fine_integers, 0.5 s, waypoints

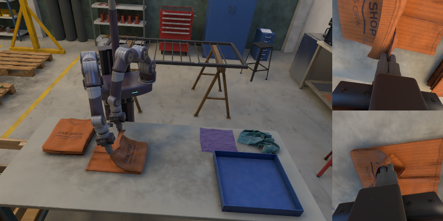R 506 -177 982, 14 15 -98, -38 -90 -20, 2. L 319 -81 980, 3 7 -100, -41 -91 -8, 6. Base. Camera 1458 -247 1952, -75 32 -58, 36 93 5
50623,-17669,98208,-28960,6011,-1514,236,31899,-8094,97987,-29943,6447,-188,625,0,0,0

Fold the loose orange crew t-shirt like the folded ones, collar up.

48097,-23618,91752,-29321,6103,-1327,0,29134,-14082,91475,-29820,6405,-331,646,-4,-10,0
